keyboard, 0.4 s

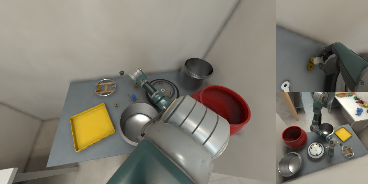R -6 662 553, 1 100 1, 21 -1 98, 7, tips 11 38 123, 26 63 126, 5 56 124, -10 43 55, -22 42 50. Base. Head -48 56. Camera 733, 0 83 56, 100 0 0

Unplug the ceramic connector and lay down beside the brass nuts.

> a1 f6 s1 i2 e7 x7 thumb 0 -3 2 index -1 0 0 middle 0 4 3
